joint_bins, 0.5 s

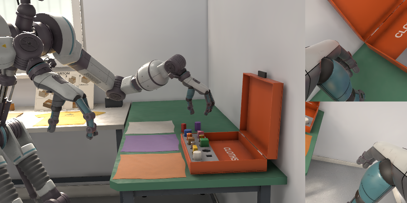R joints 86 81 -68 141 50 -71 64, 538 -297 223, 0 0 -100, 100 1 0, 119, tips 21 -14 152, 30 130 154, 6 130 155. L joints 38 51 -6 110 37 -80 26, 685 471 123, -2 6 -100, -99 -14 1, 46, tips 21 -25 154, 30 -91 155, 6 -91 155. Torso joints 468. Camera 1138 -1027 461, -41 89 -18, 91 42 -4

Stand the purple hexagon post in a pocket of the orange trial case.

128 128 128 128 128 128 128 255 128 128 128 128 128 128 128 128 128 91 141 162 110 167 164 91 98 128 128 128 128 128 128 128 128 128 128
